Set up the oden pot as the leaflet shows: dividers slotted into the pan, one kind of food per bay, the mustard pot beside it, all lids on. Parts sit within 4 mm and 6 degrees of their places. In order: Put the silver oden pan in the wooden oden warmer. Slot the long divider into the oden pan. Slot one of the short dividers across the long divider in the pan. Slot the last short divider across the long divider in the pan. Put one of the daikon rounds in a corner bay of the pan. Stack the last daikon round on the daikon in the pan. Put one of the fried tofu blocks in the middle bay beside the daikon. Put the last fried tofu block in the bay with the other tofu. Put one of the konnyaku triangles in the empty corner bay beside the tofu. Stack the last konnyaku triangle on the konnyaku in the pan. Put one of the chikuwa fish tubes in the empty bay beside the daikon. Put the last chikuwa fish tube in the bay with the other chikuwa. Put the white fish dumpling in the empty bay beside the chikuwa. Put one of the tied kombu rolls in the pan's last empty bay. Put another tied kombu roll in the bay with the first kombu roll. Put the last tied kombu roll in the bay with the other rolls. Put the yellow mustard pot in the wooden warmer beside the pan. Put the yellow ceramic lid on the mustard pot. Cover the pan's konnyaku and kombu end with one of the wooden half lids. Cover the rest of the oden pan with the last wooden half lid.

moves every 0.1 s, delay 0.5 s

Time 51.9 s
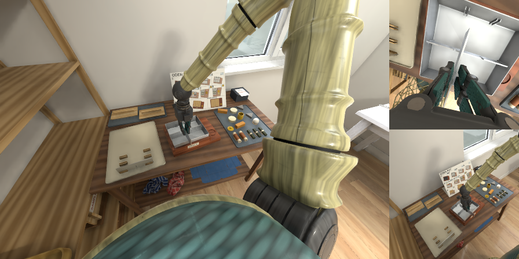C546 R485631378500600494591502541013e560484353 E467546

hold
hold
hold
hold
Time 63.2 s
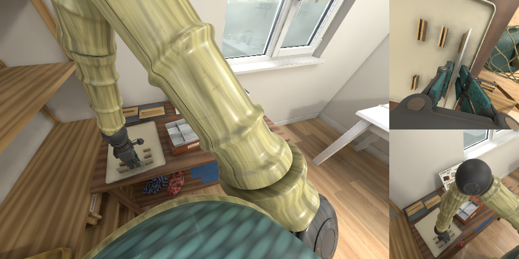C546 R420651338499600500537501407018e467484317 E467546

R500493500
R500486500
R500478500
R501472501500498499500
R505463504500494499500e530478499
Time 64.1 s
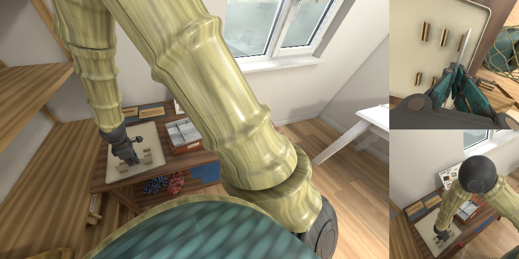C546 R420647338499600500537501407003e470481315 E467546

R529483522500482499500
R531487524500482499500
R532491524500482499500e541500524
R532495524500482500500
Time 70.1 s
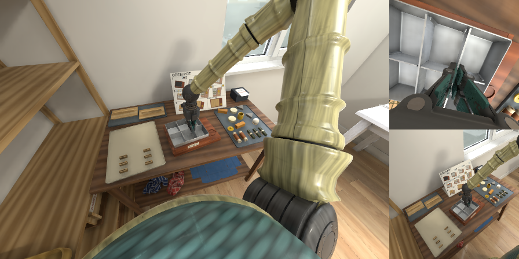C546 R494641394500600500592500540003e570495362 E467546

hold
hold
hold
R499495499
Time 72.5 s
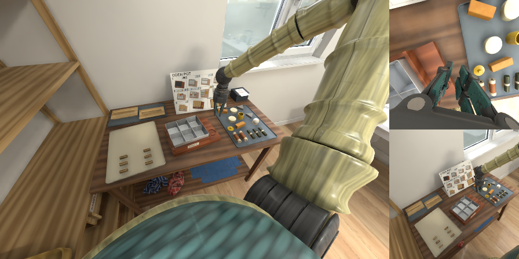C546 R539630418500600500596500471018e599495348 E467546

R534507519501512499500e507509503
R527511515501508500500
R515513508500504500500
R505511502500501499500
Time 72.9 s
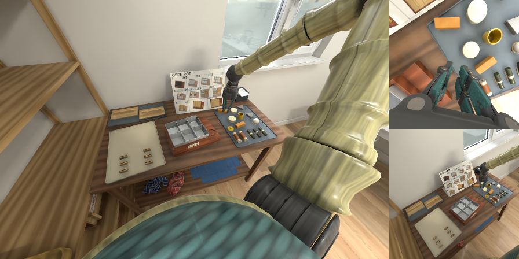C546 R553630426499600500586500450018e603496347 E467546

R500505500
hold
hold
hold
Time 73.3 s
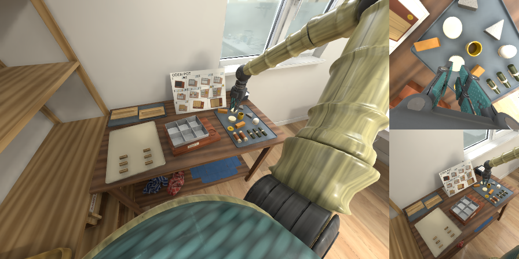C546 R569634434499600500575501433018e607500347 E467546

hold
R500504500500500500540
R499506498500500500540
R499506498500500500540
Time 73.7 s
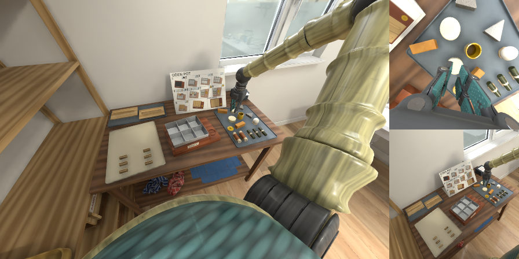C546 R569636434500600500574500433018e606502349 E467546

R499508497500500500539
R500515496e501506505
R500521496e501509508
R499526497501500500500e498512511
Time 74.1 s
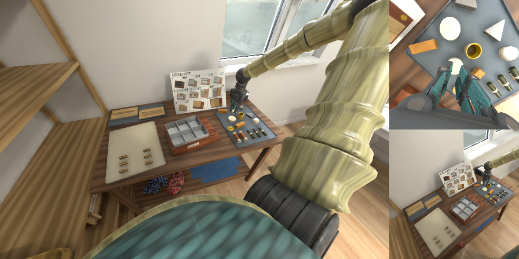C546 R569638434500600500574500433022e606502349 E467546

R499527498
R499521499
R500513499
hold
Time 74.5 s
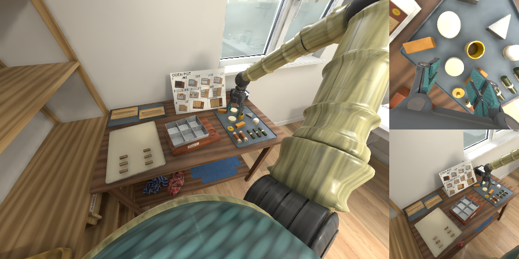C546 R569643433500600500574500433069e606504351 E467546

R500500499
hold
hold
hold
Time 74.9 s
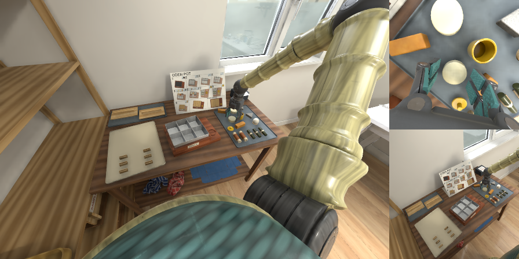C546 R569654433500600500574500433069e604509356 E467546

hold
R499499499
R498499499
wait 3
R500499500500500500481
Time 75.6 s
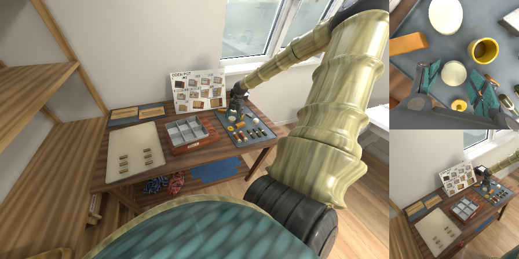C546 R569655433500600500574500433069e604509357 E467546

hold
hold
R499499499
R499495499
R500486499500500500497
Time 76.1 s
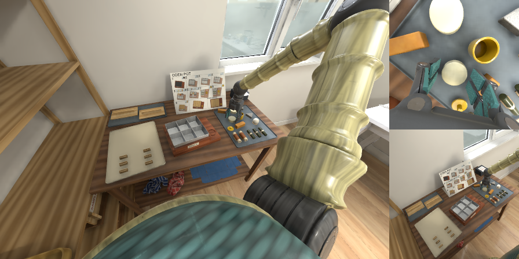C546 R569655432500600500574500433069e604509357 E467546

R499475499500501500500e505489488
R497464498e506484484
R491458496500502500500e500478482
R482456493500503500500e492474482
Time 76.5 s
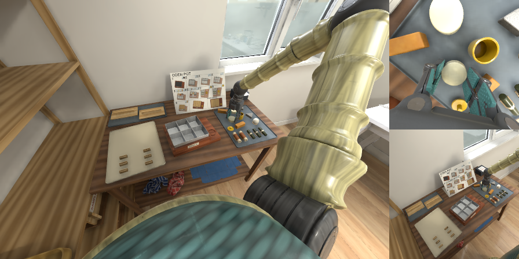C546 R569655433500600500574500433053e604509357 E467546

R471463489500505500500e484474487
R461473485499506500500e477476493
R455485482499506500500e471480499
R453495482500506500500e468484503
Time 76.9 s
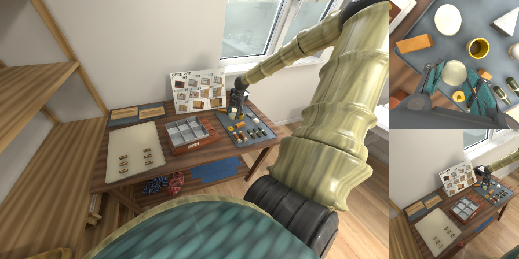C546 R568645432500600501574501432053e605504352 E467546

R452500482500506500500e466486506
R452501481499506500500e465488506
R452502481499506500500e463489505
R452502480500506501500e462490504
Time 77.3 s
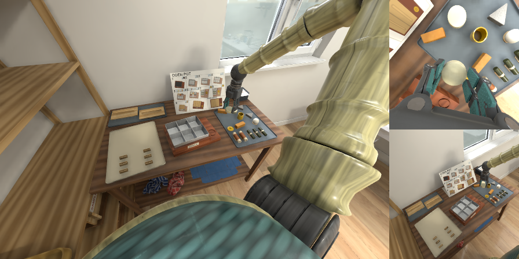C546 R556629428500600501569501427053e599493346 E467546

R452501481500505501500e462490503
R452502481500505501500e461492504
R452502482500506501500e461493503
R451502481500506501500e460494501
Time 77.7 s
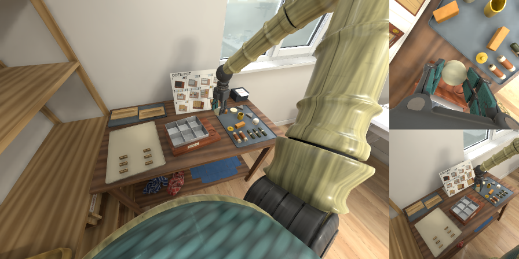C546 R535628420500600500562500421052e583486348 E467546

R452502481500506500500e460496500
R452501482500506500500
R452501482500506501500
R452502482500506501500
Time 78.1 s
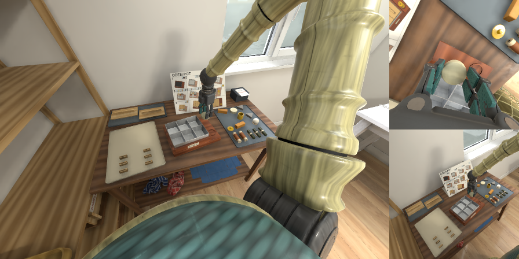C546 R517629413500600500556500417052e564481350 E467546

R454502482500504501500e465500497
R458502484500503501500e471502498
R467501488
R477500491
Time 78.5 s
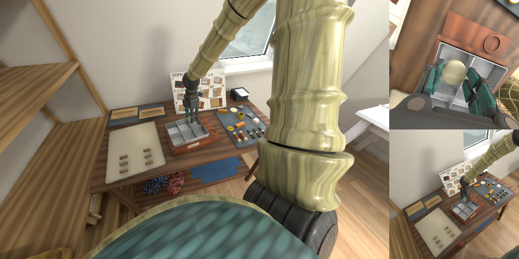C546 R492630404501600500547500412052e545478350 E467546

R486500494
hold
hold
hold
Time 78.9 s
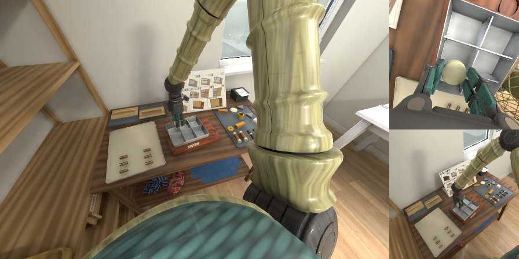C546 R472631396500600501540501409052e528478348 E467546

hold
R500508500
R500518500
R500525500499500500500
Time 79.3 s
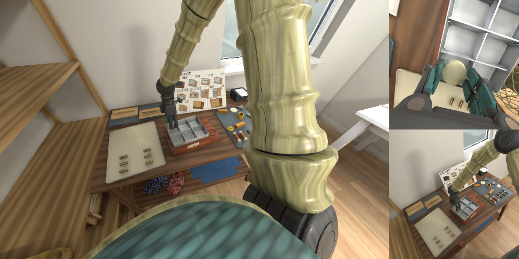C546 R465631393500600501540501408052e522478347 E467546

R501525500e490515514
R501520500e492512510
R500513499e493508506
R500506499e496504503
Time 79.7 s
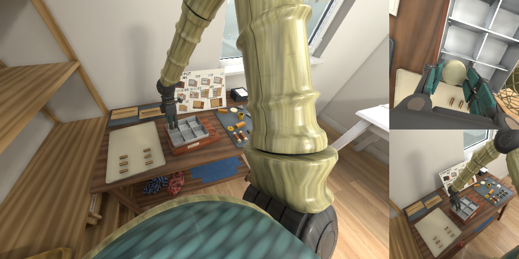C546 R465632394499600501540501408052e521478348 E467546

Re499501501
hold
hold
R499499500500500499504
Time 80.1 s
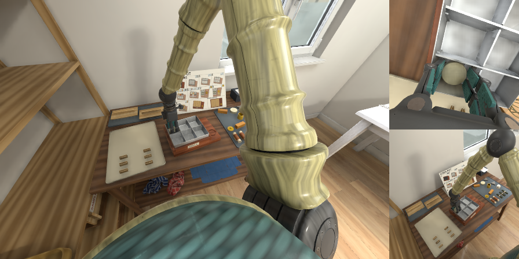C546 R465643393499600499540500408052e517484353 E467546

hold
hold
R500500500
R500497500
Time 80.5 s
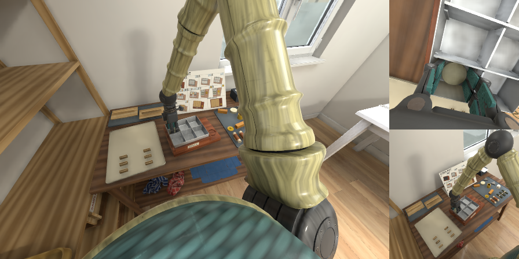C546 R465645393499600500540500408052e516485354 E467546

R500492500
R500485500
R500481499e513490493
R500482499
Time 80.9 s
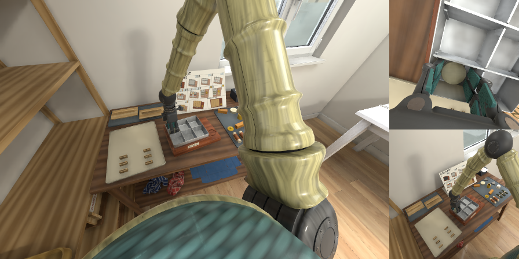C546 R465645394500600500540500408055e515485353 E467546

R500486500
R499491500
hold
hold
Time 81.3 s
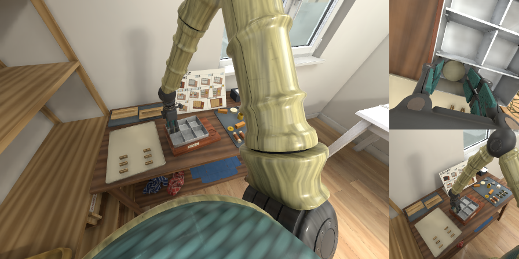C546 R465640394500600500540500408056e517483352 E467546

hold
hold
R502492501500500500513
R507485503
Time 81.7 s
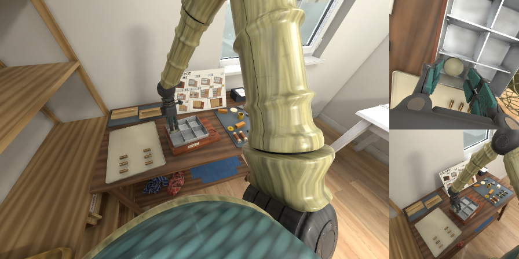C546 R465635394500600500540500408056e521480349 E467546

R519485510
R531490518e532498504
R540496525500501500500e537502508
R545500527e536504508
R545500527500501500500e535505508
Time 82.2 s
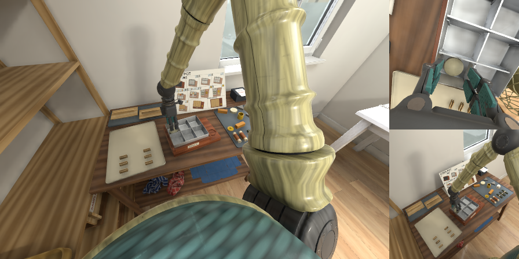C546 R466633394500600500540499408058e522479348 E467546

R545500527e534506507
R546501527500502500500e533507506
R546501527e532508505
R545500527501501499500e532508504
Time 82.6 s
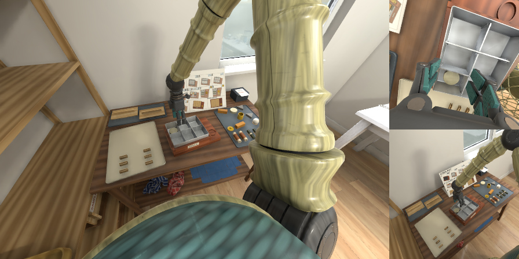C546 R478629401500600500540500408069e534478349 E467546

R545500527501502499500e531509504
R545500527e530510504
R546500527e529511504
R545500527500501499500e528512503
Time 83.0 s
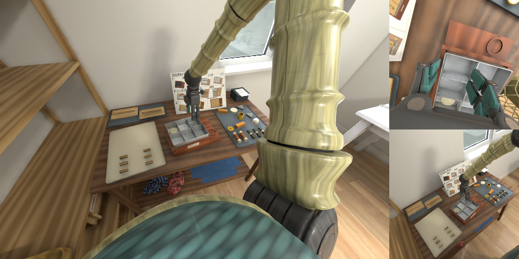C546 R499629413499600499538500407069e551481353 E467546

R545500527501502499500e527513503
R545500527501502499500
R545500528
R545500527500501500500e525516504
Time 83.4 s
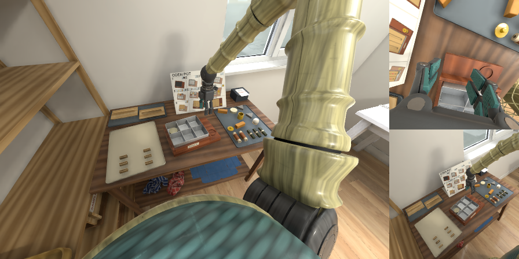C546 R520629425499600500536500407069e566486355 E467546

R545500527500502500500e526518504
R545500527e523518504
R544501527501501499500e519518505
R540506525501501499500e516519507
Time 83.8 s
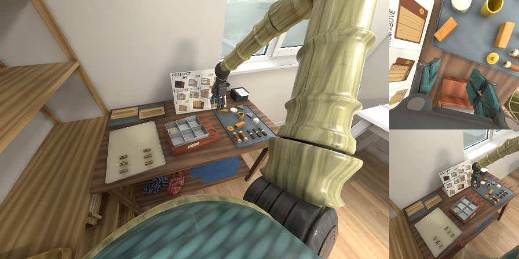C546 R538630436500600500534500406069e579492356 E467546

R534511520e513520508
R521514512
R508514505
R501508501
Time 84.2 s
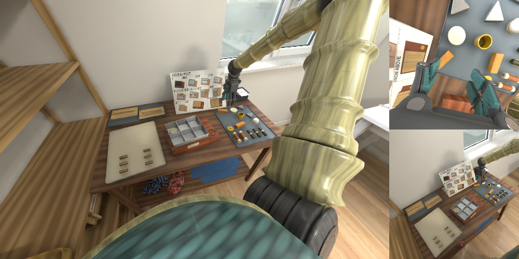C546 R559630448499600499532499405069e590500358 E467546

hold
hold
hold
hold
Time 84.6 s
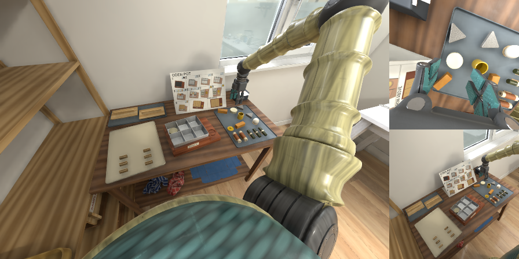C546 R576634457499600499531499405069e597509361 E467546

hold
hold
R500501500
hold
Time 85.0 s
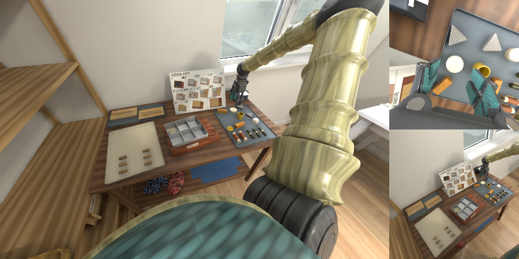C546 R576637458500600500531500405069e594509360 E467546

hold
hold
hold
R499504498
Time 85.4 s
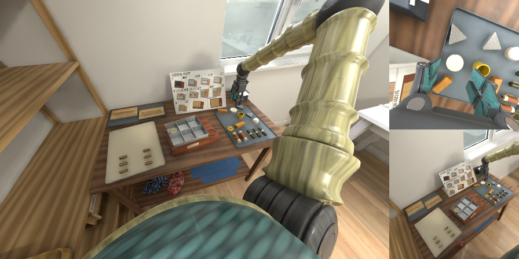C546 R576636458500600500531500405069e596509361 E467546

R499513498
R500523498
R501528498e503516509
R502527499e503516508
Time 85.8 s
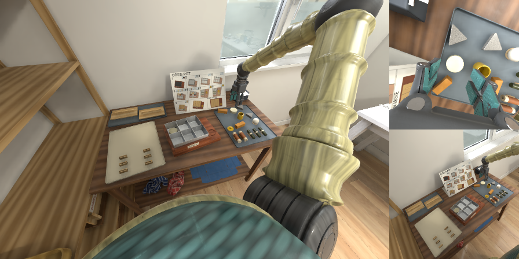C546 R577637458500600500531500405069e596510361 E467546

R501523500e501513507
R500516500501501500500
R499509499
R498502498
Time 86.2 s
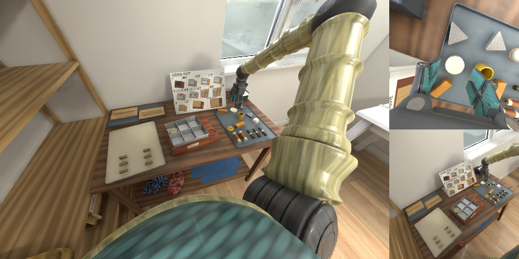C546 R576641458500600500531500405069e595512364 E467546

hold
hold
hold
R499499499500500500481
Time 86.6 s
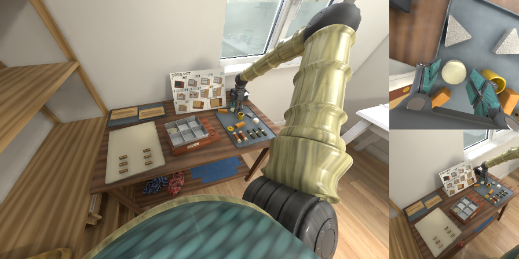C546 R577654458500600500530500405069e595518367 E467546

hold
hold
hold
R501500500
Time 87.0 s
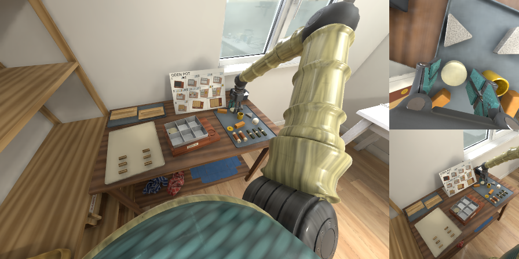C546 R576655457500600500530500405069e593518366 E467546

R501493500
R500482499500500500497
R497468498
R493458496500499500500e502478485
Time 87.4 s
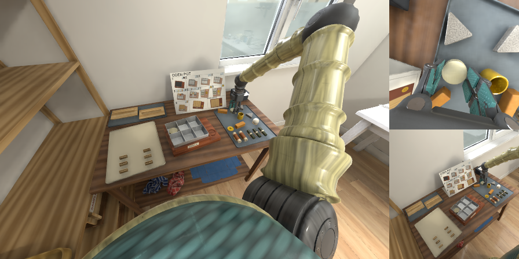C546 R577654458500600501530500405053e596518368 E467546

R484454491e500475483
R476456485e495473483
R467463481500499499500e490474485
R460471477e487477488
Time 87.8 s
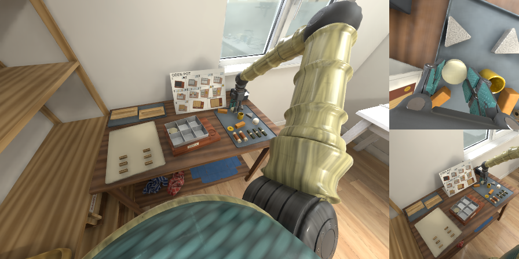C546 R577651457500600500530500405052e595516366 E467546

R457481474499498500500
R456488474
R456494474500499500500e481486497
R457499475500499500500e481488497
